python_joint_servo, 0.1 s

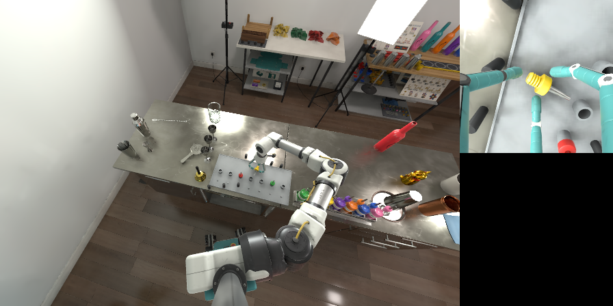R joints 73 55 -97 85 -99 68 70, 521 -296 28, 1 0 -100, -80 60 -1, 46, tips 0 -29 200, 25 15 200, -25 15 199. Torso joints 541. Base. Camera 41 -22 1149, 49 -8 -87, -17 -98 0
arm.servo_j([1.281, 0.952, -1.696, 1.486, -1.730, 1.194, 1.219])
arm.gripper.move(0.046)
arm.move_thumb(0.000, -0.029, 0.200)
arm.move_index(0.025, 0.015, 0.200)
arm.move_middle(-0.025, 0.015, 0.199)
torso.move(0.541)
base.move(0.000, 0.000, 0.000)

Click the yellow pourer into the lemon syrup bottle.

arm.gripper.move(0.042)
arm.move_index(0.022, 0.013, 0.201)
arm.move_middle(-0.022, 0.013, 0.201)
